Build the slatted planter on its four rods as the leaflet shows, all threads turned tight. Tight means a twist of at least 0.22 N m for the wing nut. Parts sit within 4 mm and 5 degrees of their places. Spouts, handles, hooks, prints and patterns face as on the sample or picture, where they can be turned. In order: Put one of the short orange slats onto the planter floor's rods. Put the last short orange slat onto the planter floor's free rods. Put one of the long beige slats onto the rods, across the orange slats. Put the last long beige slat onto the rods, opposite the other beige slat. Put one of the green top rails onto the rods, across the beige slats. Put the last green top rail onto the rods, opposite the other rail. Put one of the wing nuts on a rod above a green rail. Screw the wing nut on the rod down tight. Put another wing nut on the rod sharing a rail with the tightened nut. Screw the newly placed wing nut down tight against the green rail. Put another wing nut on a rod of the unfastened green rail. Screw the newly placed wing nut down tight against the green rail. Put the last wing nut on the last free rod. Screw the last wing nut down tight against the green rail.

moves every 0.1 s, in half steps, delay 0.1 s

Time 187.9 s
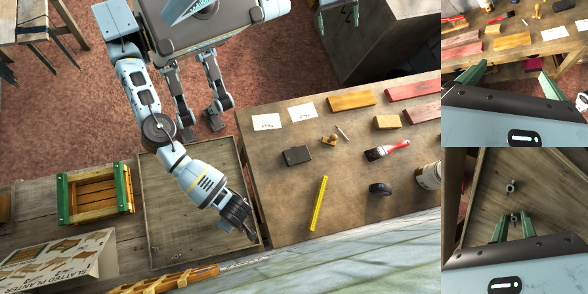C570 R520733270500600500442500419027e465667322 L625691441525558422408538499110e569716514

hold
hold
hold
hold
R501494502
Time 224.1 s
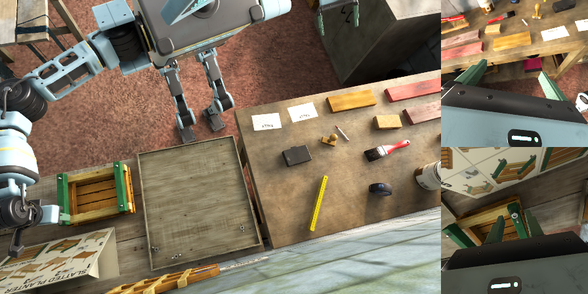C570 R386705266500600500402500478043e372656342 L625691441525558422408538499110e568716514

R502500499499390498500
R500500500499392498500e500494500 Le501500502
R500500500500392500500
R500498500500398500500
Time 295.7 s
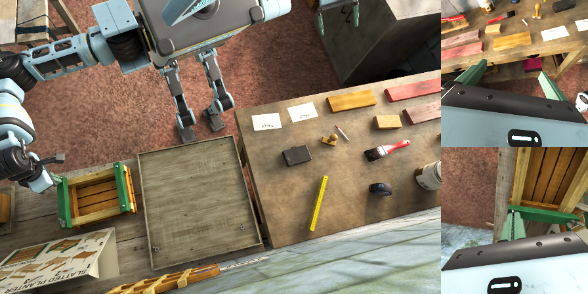C570 R379705296499600501561501421002e355662368 L625691441525558422408538499110e569716514

hold
hold
R500516500499530503500
R500516500499562503500
R500516500498572504500
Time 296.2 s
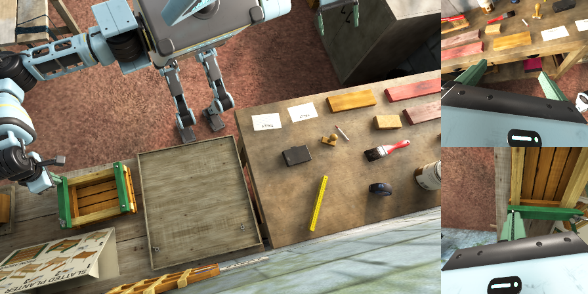C570 R379705296499600501548501412002e355662368 L625691441525558422408538499110e569716514

R500516500498568504500
R500516500499542503500
hold
hold
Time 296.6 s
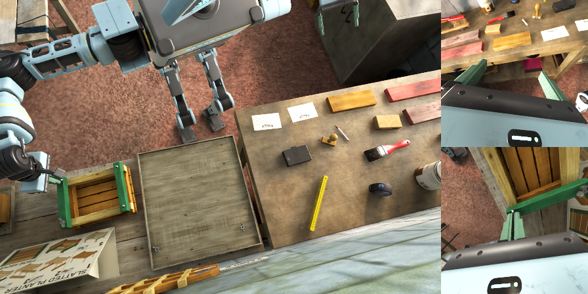C570 R379705296499600500511500401002e355662369 L625691441525558422408538499110e569716514

hold
hold
R500516500500526504500
R500516500499548503500e499506498
R500516500499556503500e497508499
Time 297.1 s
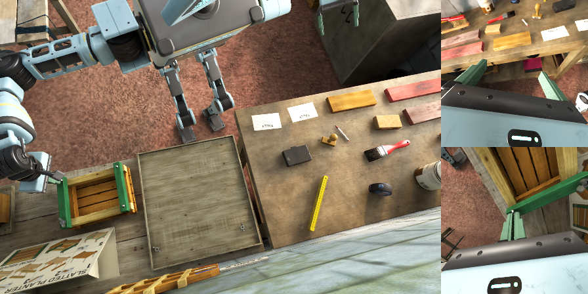C570 R379705296499600499498499400003e355662369 L625691441525558422408538499110e569716514

R500516500501554502500
R500516500501534502500
hold
hold
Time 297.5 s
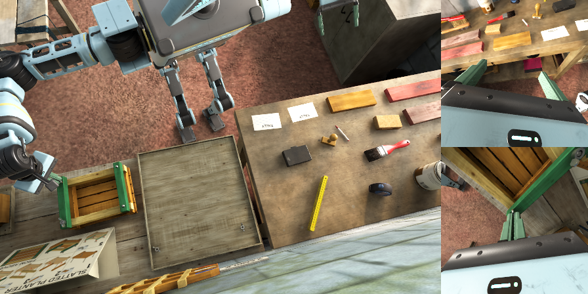C570 R379705296499600499469499405002e355663369 L625691441525558422408538499110e569716514

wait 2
R500516500501528502500
R500516500501556502500
R500516500501566502500
R500516500501560502500
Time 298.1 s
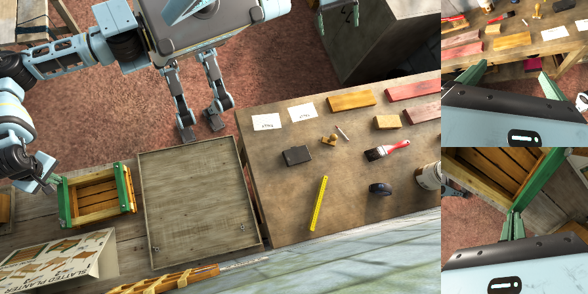C570 R379705296499600499451499413002e355662369 L625691441525558422408538499110e569716514

R500516500501538502500
hold
hold
R500516500503502501500
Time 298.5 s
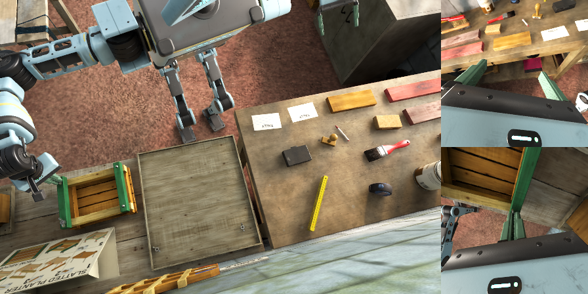C570 R379705296498600499428498430003e355662369 L625691441525558422408538499110e569716514

hold
hold
R500516500501540502500
R500516500500572500500
R500516500500554500500
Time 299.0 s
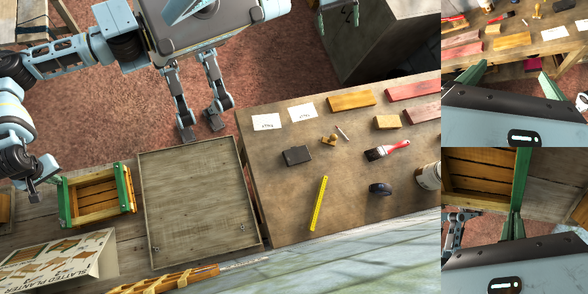C570 R379705296498600499417498445003e355662369 L625691441525558422408538499110e569716514

R500516500502524499500
hold
hold
hold
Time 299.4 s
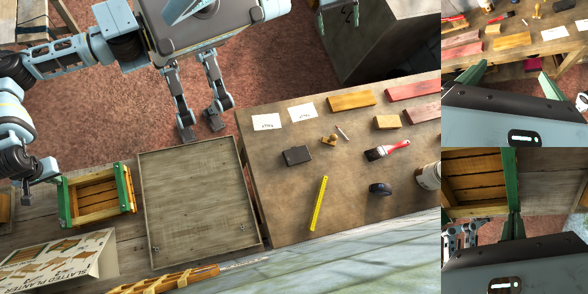C570 R379705296498600500409498459003e355662369 L625691441525558422408538499110e569716514

R500516500500542500500e500508500 Le500498500
R500516500500578500500e500508500
R500516500500560500500
R500516500500524500500
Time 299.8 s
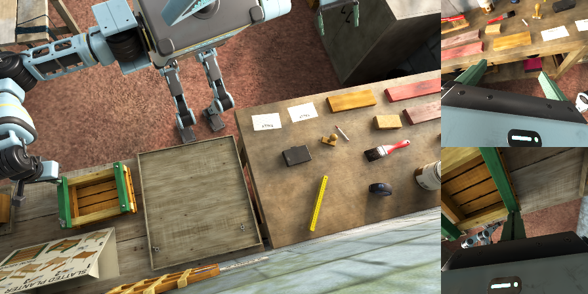C570 R379705296498600500401498490003e355663368 L625691441525558422408538499110e569716514

hold
R500516500500506500500
hold
hold
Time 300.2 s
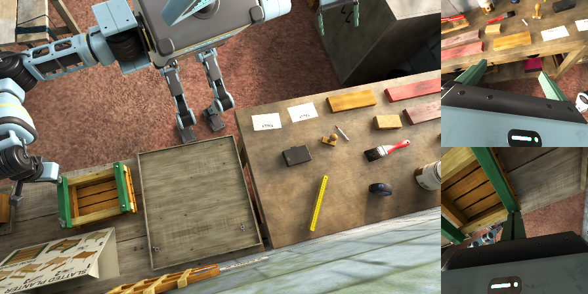C570 R379705296498600500400498494003e355663368 L625691441525558422408538499110e569716514

R500508500500502500500
R500502500500500500519
hold
R500500500500500500500
hold
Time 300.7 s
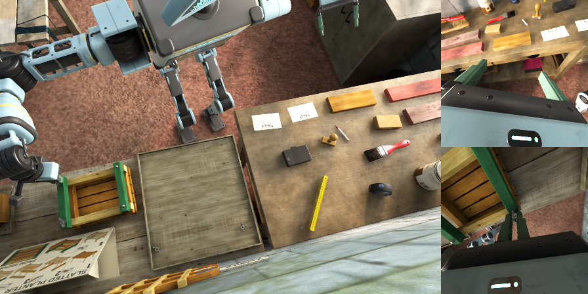C570 R379705296498600500400498494018e355663369 L625691441525558422408538499110e569716514

hold
R500494500
R501488497499500498500
R506480494
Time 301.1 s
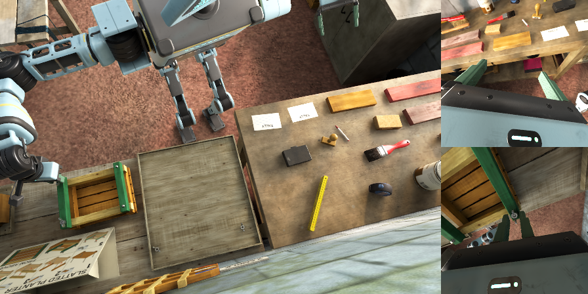C570 R379704296498600500400498493022e355663369 L625691441525558422408538499110e569716514

R514474489496496498500
R532472475491490496500
R549474465488484496500
R567482453486478497500
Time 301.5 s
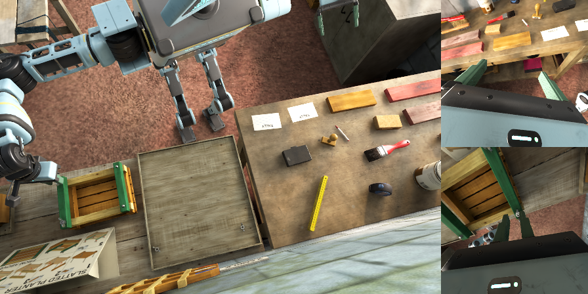C570 R382699294500600496400500490022e356662366 L625691441525558422408538499110e569716514

R582490446483472496500
R592498444483470496500
R596500446485468495500
R596504446488466496500
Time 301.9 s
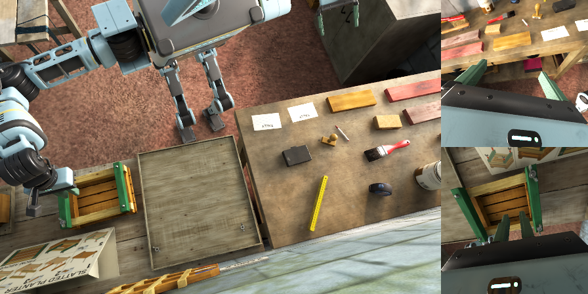C570 R399697283505599485404500471022e361661357 L625691441525558422408538499110e569716514

R592508444490464495500
R590512443490464495500e541494446
R589518442491466494500e544492446
R586524441491466494500
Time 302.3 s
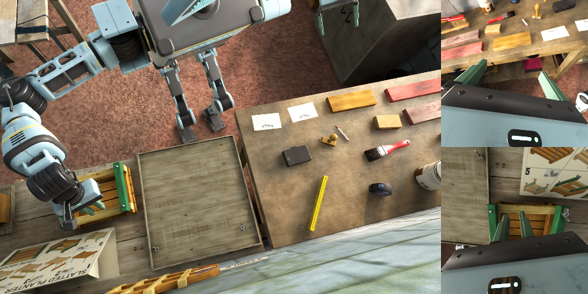C570 R420698271513597480415500447022e370660344 L625691441525558422408538499110e569716514

R582530439491464494500
R578536436493464493500
R574544437493466493500
R567554441493470493500
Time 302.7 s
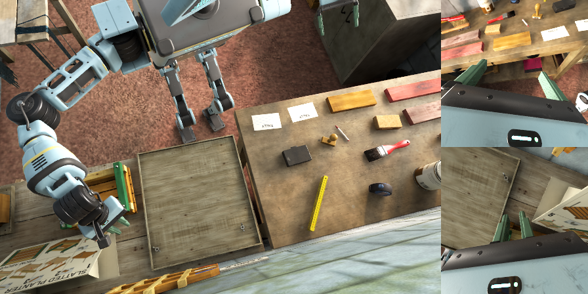C570 R438704258523595480432500426022e382661333 L625691441525558422408538499110e569716514

R560562445494472494500
R548560456497476495500
R535550466497482495500
R523536476498488497500
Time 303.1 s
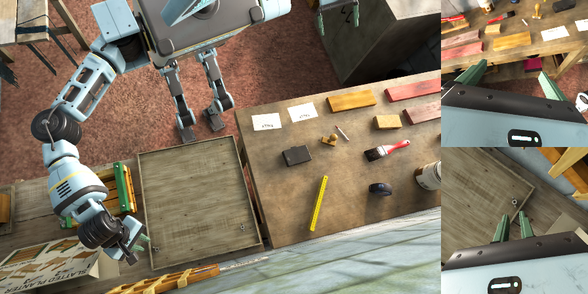C570 R452717247531593482450500414022e397666324 L625691441525558422408538499110e569716514

R513522487
R506512494
R499504498498500501500
hold
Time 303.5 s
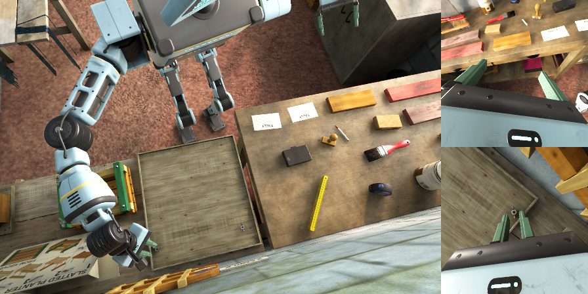C570 R455722243533593483455500411022e402669322 L625691441525558422408538499110e569716514

hold
hold
R506506498
R511514498
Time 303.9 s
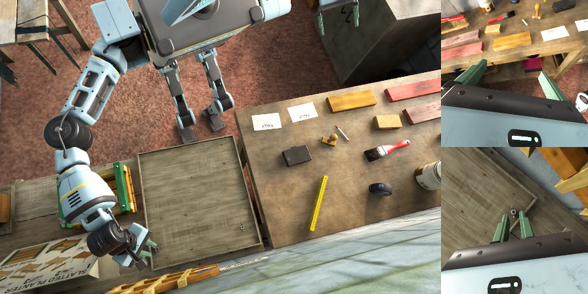C570 R455722243533593483455500411022e402669322 L625691441525558422408538499110e569716514

R513524499502502499500
R515530498
R512532497
R509530499
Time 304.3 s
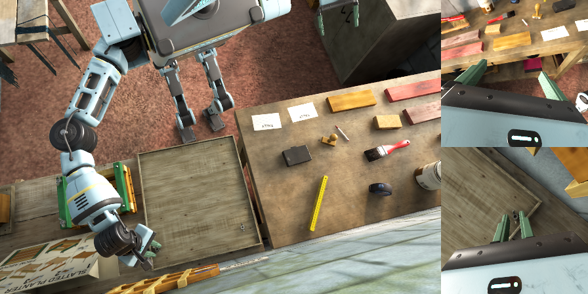C570 R458728243533593483454501411022e405671321 L625691441525558422408538499110e569716514

R504524500500502500500
R502516499
R500508500
R500504500
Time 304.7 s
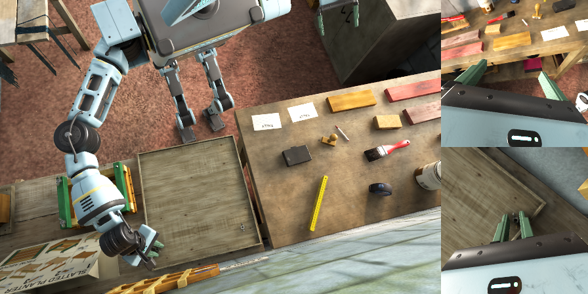C570 R459732243533593483453501412022e406673321 L625691441525558422408538499110e569716514

R500502500
R500502500500500500478
hold
hold
hold
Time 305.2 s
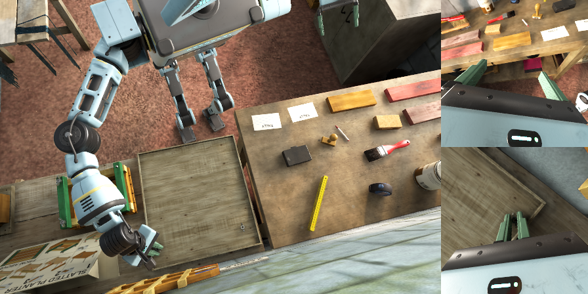C570 R459733242533593483453500412013e406674321 L625691441525558422408538499110e569716514

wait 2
R500494500
R498482501
R494462506500496500500
R490446514500492500500e475470509
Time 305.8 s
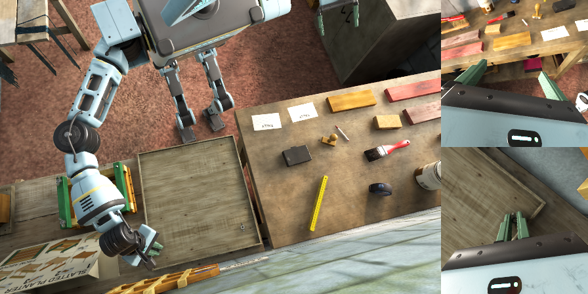C570 R459731243533593483453501412012e406673321 L625691441525558422408538499110e569716514

R479432523499488498500
R469426536500482500500
R459426547500474500500
R453430556500470500500
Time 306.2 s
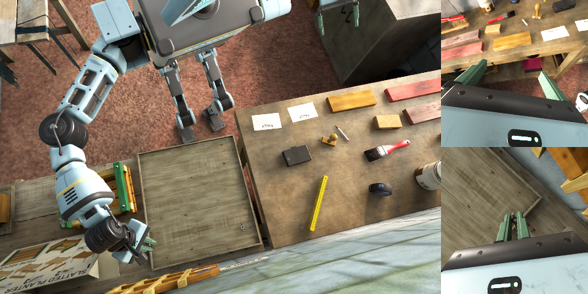C570 R454717248535593485461500408012e398667323 L625691441525558422408538499110e569716514

R447440562502468499500
R444446569502468499500
R441462571501472502500
R441476571501476502500
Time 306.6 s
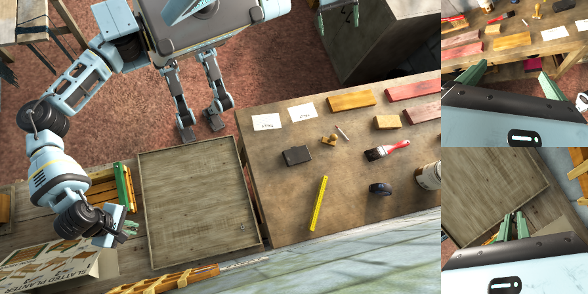C570 R443704261537592494483500401012e384663331 L625691441525558422408538499110e569716514

R447488562502480499500
R457498551502486499500
R472504534
R484506520500496500500
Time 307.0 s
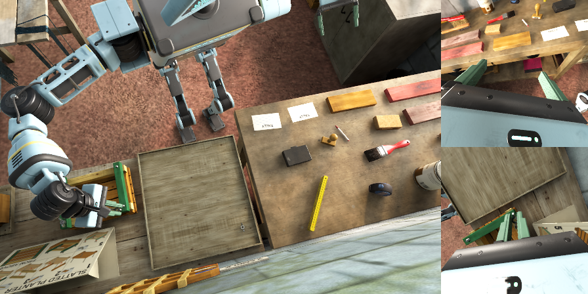C570 R431701274538593499498500400012e373662341 L625691441525558422408538499110e569716514

R491506508
R497502502
hold
hold
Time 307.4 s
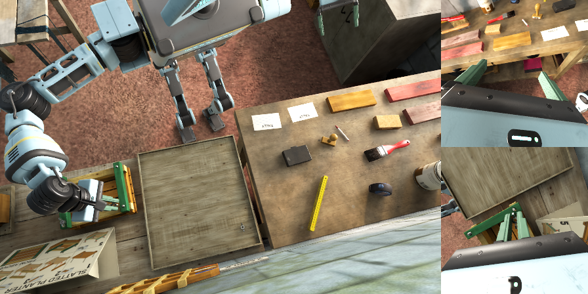C570 R429701277538593500500500400012e371662343 L625691441525558422408538499110e569716514

hold
R506502498
R513502499
R520504502
R523506502
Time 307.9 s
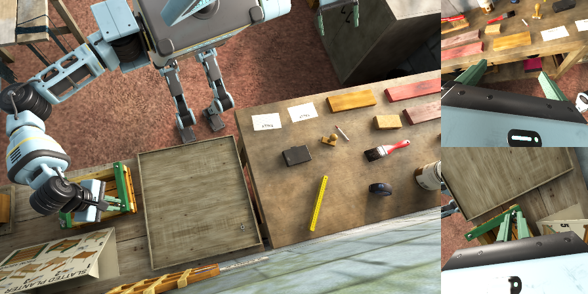C570 R431702276538593500500500400012e371662343 L625691441525558422408538499110e569716514

R519508500499500498500
R511510498
R504510500
R503510501
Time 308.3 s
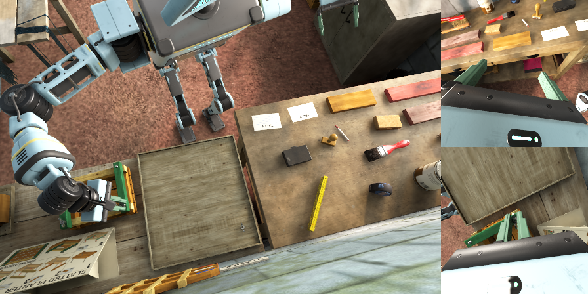C570 R434704276538592499500499400012e372663342 L625691441525558422408538499110e569716514

R500510500
R498508501
R500506500
R500504500
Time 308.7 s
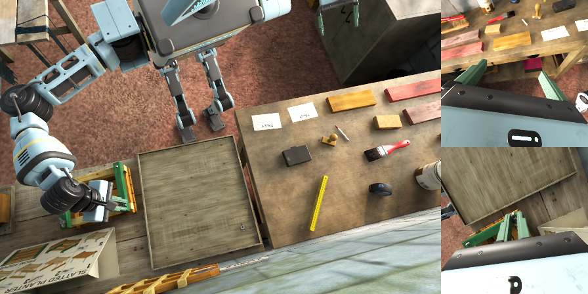C570 R434706277538592499499499400012e372663342 L625691441525558422408538499110e569716514

hold
hold
R500502500
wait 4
R500502500500512500500
R501502497500526500500
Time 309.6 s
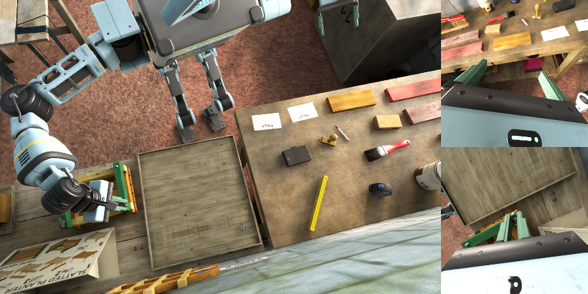C570 R434706277538592499498499400012e372664342 L625691441525558422408538499110e569716514

R501502497500532500500
R499502498500532500500
R499502498500532500500
R499502498500532500500
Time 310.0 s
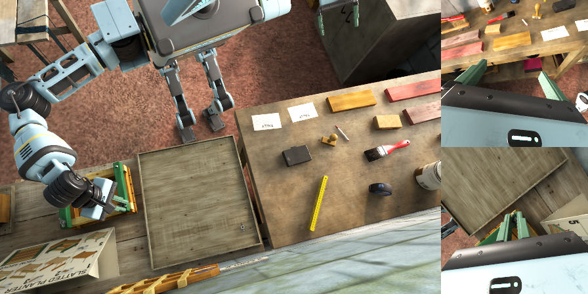C570 R434706276537592490475499403012e370663344 L625691441525558422408538499110e569716514

R499502498500532500500
R499502498500532500500
R499502498500532500500
R499502498500530500500
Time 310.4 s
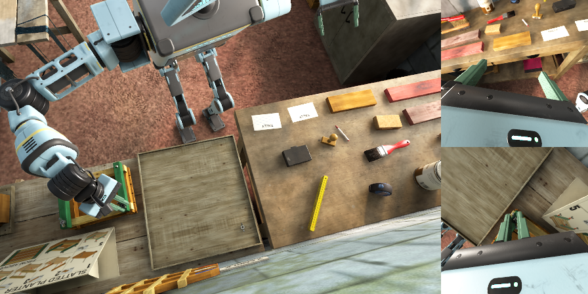C570 R434706276534592481453499412012e368663346 L625691441525558422408538499110e569716514

R499502498500518500500
hold
hold
R500500500
R500498500
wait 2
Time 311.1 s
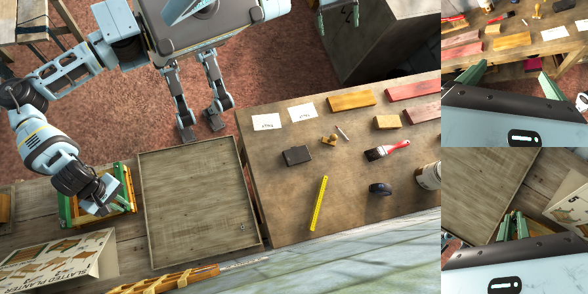C570 R434706276531592478443500418012e367663347 L625691441525558422408538499110e569716514

hold
hold
R500498500500500500531
hold
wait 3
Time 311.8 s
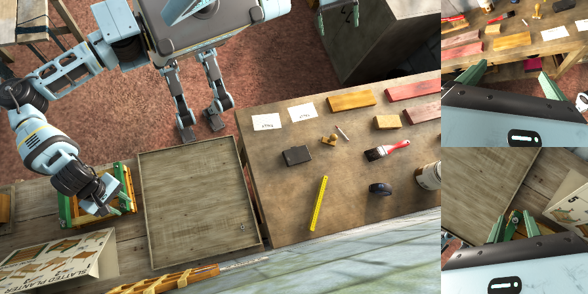C570 R434706276531592478443500418043e367663347 L625691441525558422408538499110e569716514

hold
R500500500501500502500
R500500500502500503500e503494493
R499500498504500507500e506492491
R498498501509500514500
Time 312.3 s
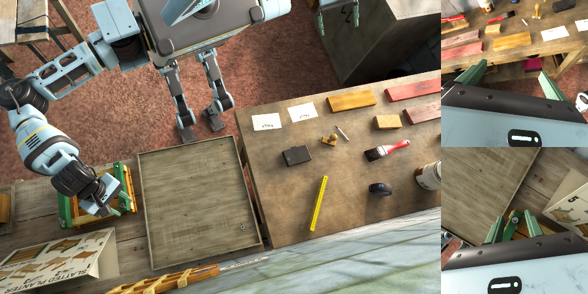C570 R434706276530593479443500418043e368663346 L625691441525558422408538499110e569716514

R497498502515500519500
R497496502517500523500
R497496502518500524500
R495496503518500524500
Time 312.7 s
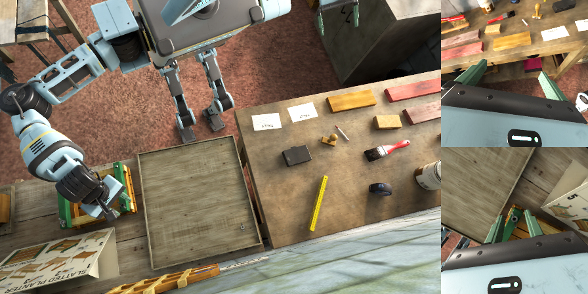C570 R433705276518598487443500418043e373662341 L625691441525558422408538499110e569716514

R495496503514500522500
R497498502510500515500
R498498501506500510500
hold
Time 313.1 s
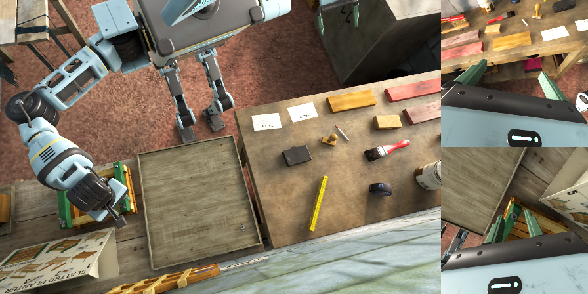C570 R433704276503600498443500418043e380661335 L625691441525558422408538499110e569716514

hold
hold
R500500500503500501500
R499500503504494502500
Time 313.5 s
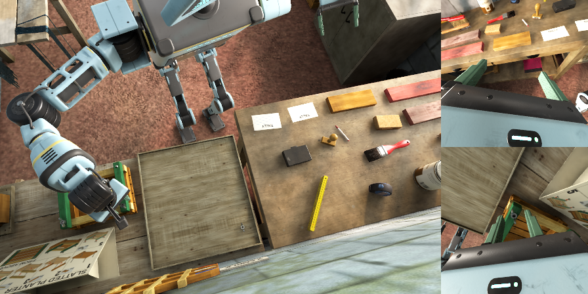C570 R432704277501600499443500418043e381660334 L625691441525558422408538499110e569716514

R501502502504458502500
R500500500503418501500
R500500500502402499500e500496500
R500500500501398497500
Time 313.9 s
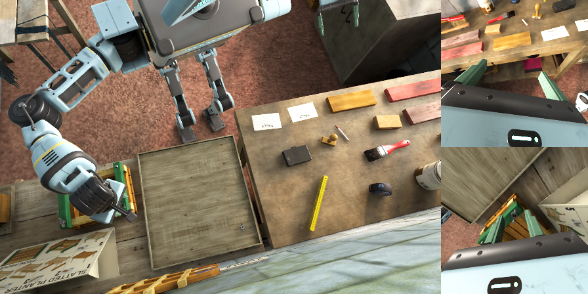C570 R432704277499600501480501402043e382661333 L625691441525558422408538499110e569716514

R500500500501396497500
R498502501500398500500
R500500500500398500500
R500498500502398499500e500496500
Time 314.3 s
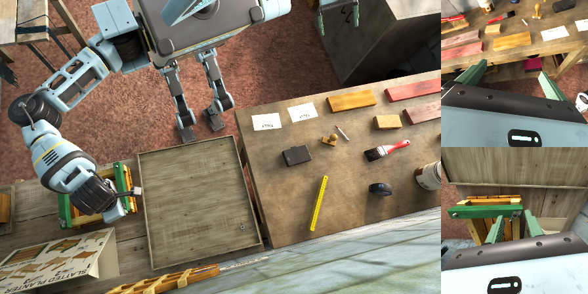C570 R432704277499600501554501416043e382661333 L625691441525558422408538499110e569716514

R500500500502396499500
R500500500501396497500
R500502500502396499500
R500500500500398500500
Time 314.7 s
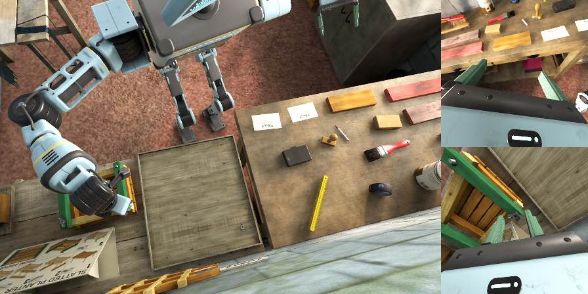C570 R432704277499600501598501478043e381660333 L625691441525558422408538499110e569716514

R500500500500398500500e500498500
R500500500502404499500
R500500500502442499500
R500502500500480500500
